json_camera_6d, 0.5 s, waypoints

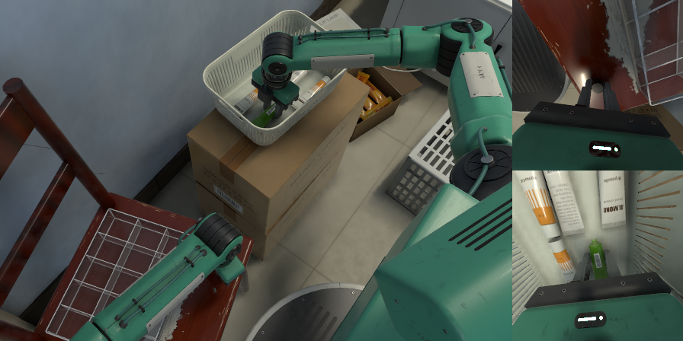R 42 -155 1218, -3 46 89, 73 62 -30, 27. L -78 218 1068, -4 45 89, -62 -71 34, 22. Camera 1532, 3 -46 -89
{"right": {"position": [0.042, -0.155, 1.218], "rotation": [0.684, -0.639, 0.351, 0.729, 0.618, -0.295], "gripper": 0.027}, "left": {"position": [-0.078, 0.218, 1.068], "rotation": [-0.786, 0.537, -0.306, -0.617, -0.711, 0.338], "gripper": 0.022}}

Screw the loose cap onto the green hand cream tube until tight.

{"right": {"position": [0.043, -0.161, 1.204], "rotation": [0.688, -0.637, 0.348, 0.725, 0.619, -0.303], "gripper": 0.020}, "left": {"position": [-0.078, 0.213, 1.056], "rotation": [-0.786, 0.534, -0.312, -0.617, -0.711, 0.338], "gripper": 0.014}}
